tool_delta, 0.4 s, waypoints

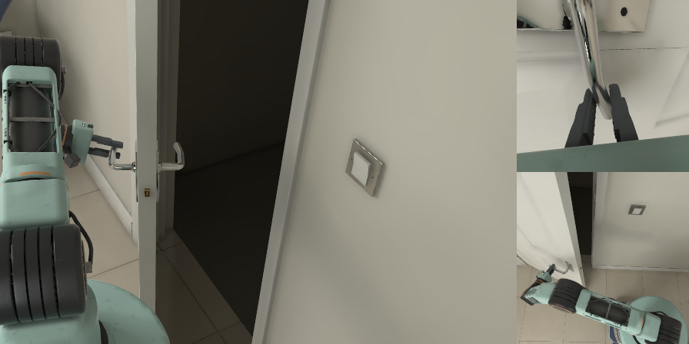R -214 974 1210, 95 28 13, -24 94 -25, 16. Camera 1970, 7 64 77, 99 -11 0

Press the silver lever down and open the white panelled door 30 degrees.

R492496451500501526529
